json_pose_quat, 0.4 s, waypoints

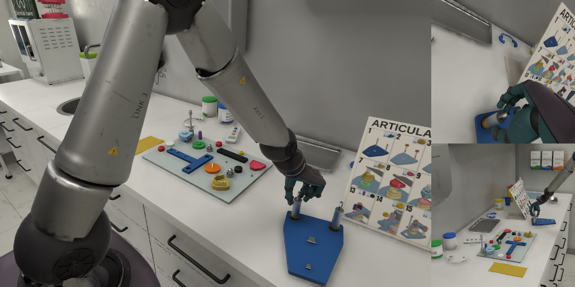R 557 -148 85, 1 2 -100, 92 -40 0, 30, tips 15 24 124, 24 70 125, 6 69 125, -10 41 63, -22 40 56. Base. Camera -3 -321 549, 68 56 -48, 63 -78 -1
{"arm": {"position": [0.557, -0.148, 0.085], "rotation": [0.009, -0.836, -0.549, -0.009], "gripper": 0.030, "thumb": [0.015, 0.024, 0.124], "index": [0.024, 0.070, 0.125], "middle": [0.006, 0.069, 0.125], "ring": [-0.010, 0.041, 0.063], "little": [-0.022, 0.040, 0.056]}, "base": [0.000, 0.000, 0.000]}

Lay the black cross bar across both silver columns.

{"arm": {"position": [0.590, -0.079, 0.134], "rotation": [0.006, -0.813, -0.582, -0.006], "gripper": 0.038, "thumb": [0.015, 0.020, 0.124], "index": [0.024, 0.074, 0.125], "middle": [0.006, 0.073, 0.125], "ring": [-0.010, 0.040, 0.065], "little": [-0.022, 0.040, 0.058]}}
